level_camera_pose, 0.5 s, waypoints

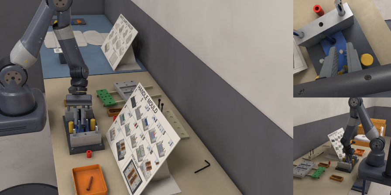R -239 811 1166, 7 83 -55, -99 0 -13, 17. Base. Camera 899, 4 49 87, 100 -7 0
R440703542507583445401500487017 B500500500

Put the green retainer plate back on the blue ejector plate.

R440694542
